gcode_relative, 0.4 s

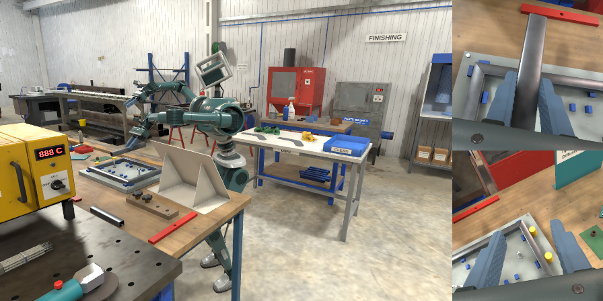R 533 -283 396, 84 18 -52, 21 -98 0, 49. L 568 29 203, 67 34 -67, 46 -89 1, 24. Base. Camera 692 1577 619, -40 -87 -28, -91 41 2

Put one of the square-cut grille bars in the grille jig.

T2 G91 G1 X-8.0 Y-45.5 Z-89.6 A0.3 B0.3 C3.9 S0.9
